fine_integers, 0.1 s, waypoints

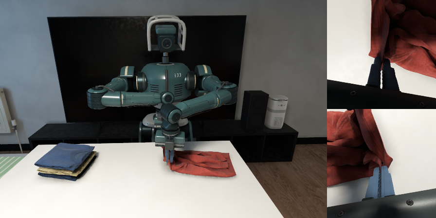R 361 -10 913, 22 0 -97, -12 -99 -2, 3. L 492 -6 911, -13 -2 -99, 13 99 -4, 5. Base. Camera 1196 -48 1373, -94 3 -33, 3 100 -1
36115,-977,91318,-31049,1986,-3508,256,49174,-607,91087,-1991,-30105,409,537,0,0,0

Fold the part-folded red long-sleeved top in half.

36267,787,93447,-31423,2139,-3314,86,49347,1110,93301,-1919,-30144,1284,716,-21,6,-1
